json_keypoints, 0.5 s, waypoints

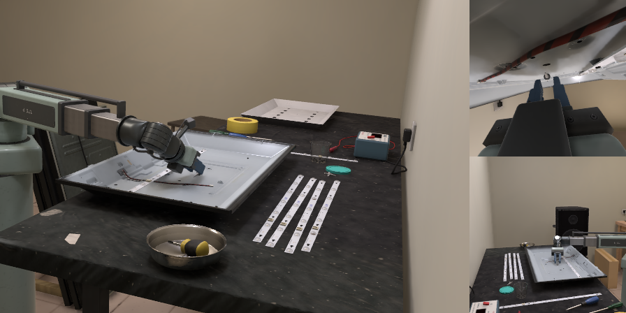R 508 -513 33, 73 43 -53, -50 86 0, 24. Camera -118 -1798 433, 49 84 -24, 87 -49 7
{"arm": {"points": [419.7, -564.3, 96.0, 518.7, -531.9, 32.5, 496.6, -493.9, 32.7]}}

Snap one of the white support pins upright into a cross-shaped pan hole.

{"arm": {"points": [420.0, -564.1, 83.6, 517.4, -529.2, 19.9, 498.3, -496.3, 20.1]}}
